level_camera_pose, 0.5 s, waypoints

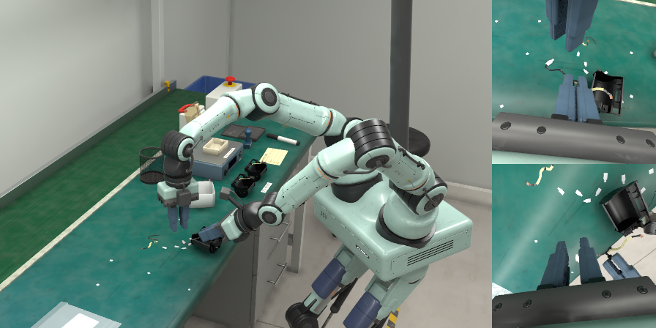R -140 902 1465, 0 100 1, 87 0 48, 19. L -67 923 1453, -74 57 35, 43 0 90, 6. Camera 1774, 2 44 90, 100 -4 0
R465726616500600501587500548019 L483731613426557535543500590006

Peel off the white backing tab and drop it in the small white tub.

R467733613500600500587500548015 L483731613426557535543500590005
